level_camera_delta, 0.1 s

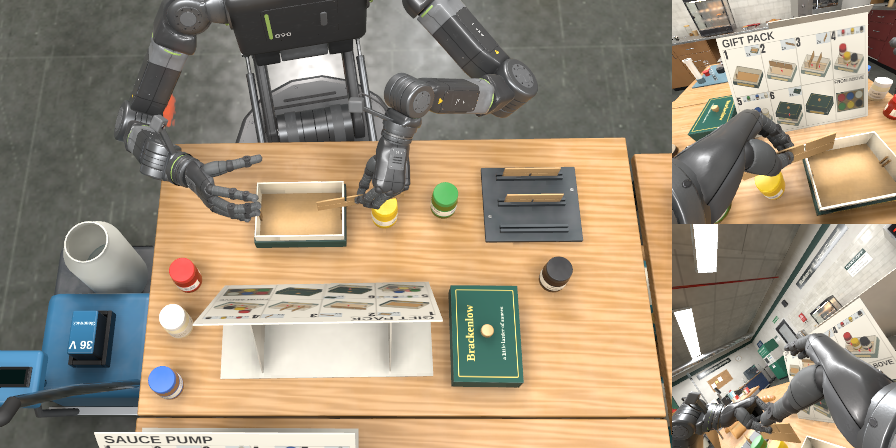R -212 1281 611, 100 -4 6, 4 -41 -91, 96, tips 15 -12 123, 21 106 124, 4 106 125, -13 107 122, -28 104 102. L -15 1392 624, -48 87 -12, -16 6 99, 0, tips 15 -40 124, 23 -54 125, 7 -53 126, -10 -42 56, -22 -41 51. Base. Camera 1530, -4 93 38, 100 5 0

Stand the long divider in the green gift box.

R500500500 L445499503500497500500t501486495i499506498m499508496r500500500l500500500 B500500500
